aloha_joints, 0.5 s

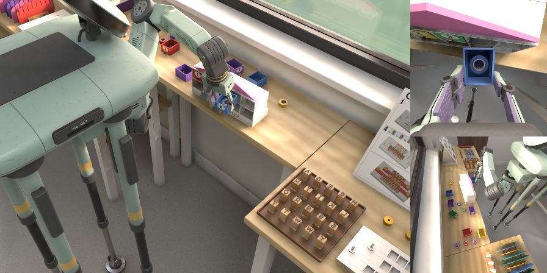R joints -43 112 54 137 64 102 68, 494 -140 1007, 29 5 -96, 18 -98 0, 49. Torso joints 612. Base. Camera -265 -789 1862, 51 48 -71, 70 -71 2
[-0.743, 1.962, 0.940, 2.397, 1.124, 1.779, 1.186, 0.41, 0.612, 0.000, 0.000, 0.000]

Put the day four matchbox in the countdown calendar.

[-0.736, 1.946, 0.978, 2.381, 1.166, 1.765, 1.211, 0.38, 0.612, 0.000, 0.000, 0.000]
